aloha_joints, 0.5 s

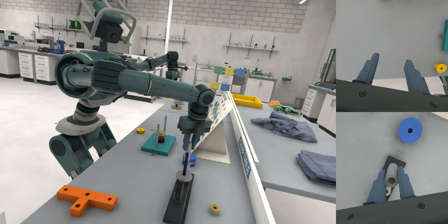R joints 102 40 -108 79 -69 82 -91, 525 -219 126, -10 14 -98, 81 59 1, 21. L joints 134 84 -110 129 -77 97 31, 336 328 234, 16 -5 -99, -25 -97 0, 48. Torso joints 351. Base. Camera 571 -902 448, -19 94 -28, 97 23 11
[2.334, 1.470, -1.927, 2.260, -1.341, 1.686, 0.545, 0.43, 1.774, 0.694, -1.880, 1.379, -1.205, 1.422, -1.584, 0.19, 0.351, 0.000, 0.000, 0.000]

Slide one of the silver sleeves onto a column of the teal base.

[2.336, 1.469, -1.926, 2.259, -1.340, 1.687, 0.545, 0.43, 1.921, 0.673, -1.782, 1.648, -1.121, 1.566, -1.602, 0.11, 0.350, 0.000, 0.000, 0.000]
